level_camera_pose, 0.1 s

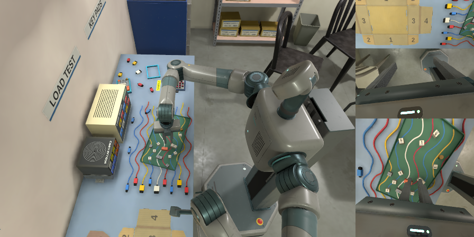R -65 1058 612, 0 100 0, 100 0 9, 22. L 68 845 147, 0 100 0, -10 0 100, 128. Base. Camera 1119, -1 81 58, 100 1 0
R484764403500600500600500509022 L517711287500600500490500600128 B500500500

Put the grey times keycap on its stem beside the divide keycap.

R483765386500600500599500487022
